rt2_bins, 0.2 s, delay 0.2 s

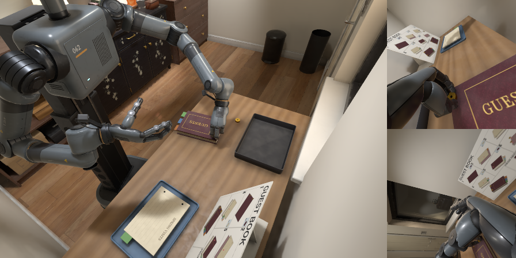R 429 -169 364, 41 89 21, 87 -31 -38, 96, tips 17 -13 122, 29 106 123, 6 107 125, -18 107 121. L 575 79 46, 0 2 -100, -8 100 2, 14, tips 16 -33 122, 25 -63 124, 6 -65 124, -13 -41 59. Camera 712 -590 812, -24 64 -73, 95 29 -5

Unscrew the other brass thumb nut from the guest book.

0 128 128 128 128 128 128 0 128 128 128 128 128 128 128 128 128 128 128 128 127 127 129 129 130 184 255 129 128 127 128 128 128 128 128 128 128 127 127
